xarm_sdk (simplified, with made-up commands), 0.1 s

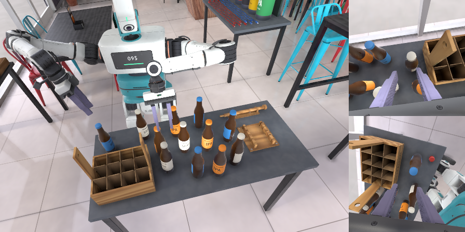R 396 -183 338, 5 31 -95, -95 -29 -14, 48. L 463 152 266, 44 9 -89, 20 -98 0, 48. Base. Camera 1031 239 936, -68 -5 -73, 1 100 -7
right.set_servo_cartesian([396.3, -183.3, 338.4, -171.5, 16.1, -70.7])
right.set_gripper_position(322)
left.set_servo_cartesian([462.7, 152.2, 265.6, 179.7, -26.6, 11.7])
left.set_gripper_position(318)
base.move(0.0, 0.0, 0.0)

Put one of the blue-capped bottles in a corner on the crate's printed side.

right.set_servo_cartesian([408.2, -186.8, 316.7, -174.9, 21.0, -85.0])
left.set_servo_cartesian([482.2, 203.7, 266.8, 180.2, -29.2, 11.3])
base.move(0.0, -0.1, 0.0)
